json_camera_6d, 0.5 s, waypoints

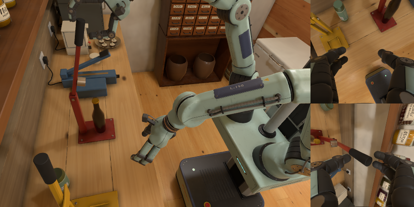R -240 -256 649, -84 49 24, -49 -49 -72, 60, tips 0 -42 168, 15 41 169, -15 40 169. L -49 158 746, -54 51 67, 20 -70 68, 90, tips 0 57 177, 15 -56 179, -15 -55 178. Camera 909, 9 -68 -72
{"right": {"position": [-0.240, -0.256, 0.649], "rotation": [0.233, 0.725, -0.649, -0.489, -0.489, -0.722], "gripper": 0.060, "thumb": [0.000, -0.042, 0.168], "index": [0.015, 0.041, 0.169], "middle": [-0.015, 0.040, 0.169]}, "left": {"position": [-0.049, 0.158, 0.746], "rotation": [-0.821, -0.500, -0.278, 0.196, -0.702, 0.685], "gripper": 0.090, "thumb": [0.000, 0.057, 0.177], "index": [0.015, -0.056, 0.179], "middle": [-0.015, -0.055, 0.178]}}

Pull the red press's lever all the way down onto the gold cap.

{"right": {"position": [-0.258, -0.230, 0.674], "rotation": [0.221, 0.712, -0.667, -0.496, -0.506, -0.705], "gripper": 0.061, "thumb": [0.000, -0.042, 0.167], "index": [0.015, 0.040, 0.169], "middle": [-0.015, 0.040, 0.169]}, "left": {"position": [-0.049, 0.158, 0.746], "rotation": [-0.821, -0.498, -0.279, 0.191, -0.700, 0.688], "gripper": 0.090, "thumb": [0.000, 0.057, 0.177], "index": [0.015, -0.056, 0.179], "middle": [-0.015, -0.055, 0.178]}}
